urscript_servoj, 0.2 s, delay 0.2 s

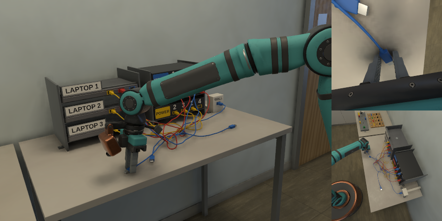R joints -50 12 98 8 63 -51, 504 582 16, -3 17 -98, -99 -14 0, 26. Camera -329 789 471, 88 -37 -30, -40 -92 -5
servoj([-0.8801, 0.2175, 1.7129, 0.1475, 1.0967, -0.8958])
rq_move(195)

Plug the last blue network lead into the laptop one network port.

servoj([-0.7570, 0.1308, 1.9011, 0.7046, 0.8435, -1.3640])
rq_move(184)
